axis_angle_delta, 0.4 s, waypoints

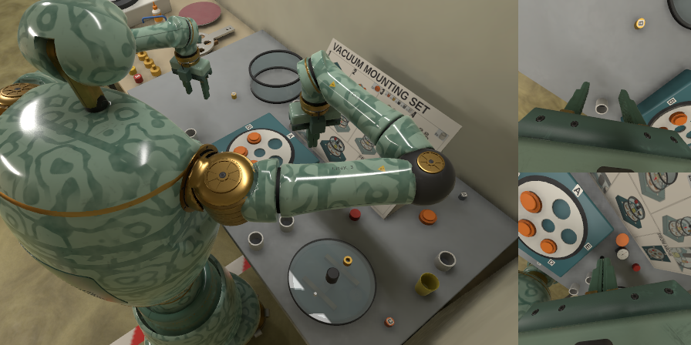R 378 -290 176, 1 -1 -100, 53 -85 1, 0. L 483 126 115, 1 0 -100, 0 -100 0, 54. Base. Camera -178 -450 842, 51 29 -81, 43 -90 -6

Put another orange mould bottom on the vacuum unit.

right position: 0.9 -1.8 -3.0; rotation: 0.02 0.00 -1.00 12.2; gripper: 6.4
left position: 0.0 0.0 -0.1; rotation: -0.18 0.98 0.02 0.8
base: 0.0 0.0 0.0
